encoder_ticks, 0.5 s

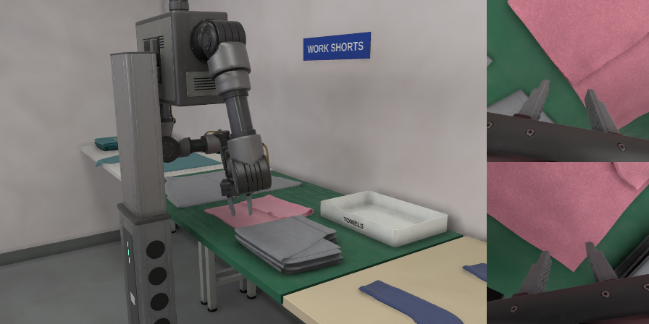R joints -1 23 -69 116 -4 -91 23, 209 -84 55, 14 0 -99, 77 -63 11, 51. L joints -7 -5 -8 106 -33 -101 -8, 343 143 65, 0 -1 -100, -74 -67 0, 53. Torso joints 945. Base. Camera -533 -1414 566, 48 85 -21, 87 -50 -3
2041,2305,1267,3363,2008,1010,2307,51,1964,1991,1955,3250,1678,904,1955,53,945,0,0,2048

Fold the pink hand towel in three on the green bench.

1935,2274,1436,3370,1962,1011,2016,45,1873,1998,1954,3327,1605,914,1810,46,945,0,0,2048
